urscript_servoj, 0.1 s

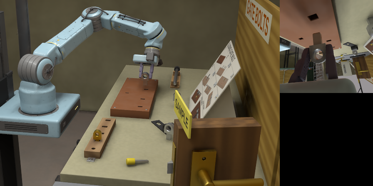R joints -71 67 -86 100 14 87 50, 514 127 100, -5 -50 -87, 99 -11 0, 32. Torso joints 477. Camera 669 -1487 610, -11 93 -34, 99 13 2
servoj([-1.2315, 1.1694, -1.5042, 1.7529, 0.2397, 1.5099, 0.8681])
rq_move(143)
set_torso([0.477])

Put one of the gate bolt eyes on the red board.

servoj([-1.2812, 1.2305, -1.5006, 1.7314, 0.2221, 1.4819, 0.8903])
rq_move(254)
